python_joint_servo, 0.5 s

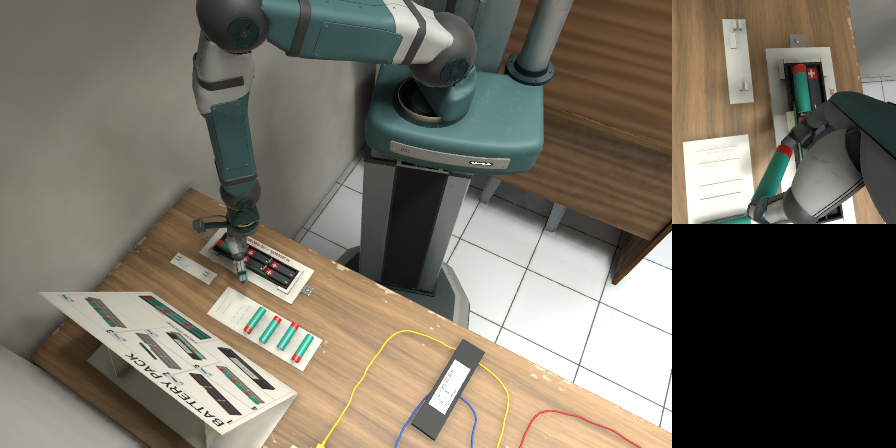R joints 59 60 117 -4 96, 304 -340 877, 60 17 -78, -69 -40 -61, 40, tips 15 10 124, 15 84 125, 7 45 63. Torso joints 838. Base. Camera 756 -7 1832, -54 -14 -83, -22 98 -2
arm.servo_j([1.025, 1.046, 2.037, -0.064, 1.681])
arm.gripper.move(0.040)
arm.move_thumb(0.015, 0.010, 0.124)
arm.move_index(0.015, 0.084, 0.125)
arm.move_middle(0.007, 0.045, 0.063)
torso.move(0.838)
base.move(0.000, 0.000, 0.000)

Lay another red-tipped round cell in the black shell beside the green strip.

arm.servo_j([1.122, 1.228, 2.255, -1.015, 1.228])
arm.gripper.move(0.025)
arm.move_thumb(0.016, 0.026, 0.123)
arm.move_index(0.016, 0.067, 0.124)
